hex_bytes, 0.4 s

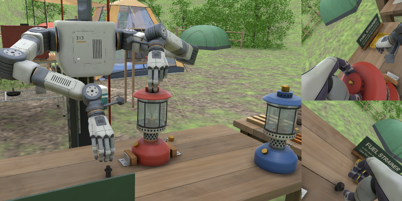R -142 443 914, 3 100 -6, 42 -7 -90, 33, tips 15 23 124, 21 70 125, 4 71 125, -13 71 121, -28 72 110. L 12 232 1066, 0 100 0, -4 0 100, 48, tips 15 -14 124, 24 -77 125, 6 -77 125, -10 -42 56, -22 -42 51. Base. Camera 524, 1 26 97, 100 -2 0

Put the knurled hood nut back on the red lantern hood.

800800800800800800A938008008008008008008008008008008008008008008007B587F5E98008037E44B07FE85D7FE7FF78C80180278C80080680B84A80A81E859800800800
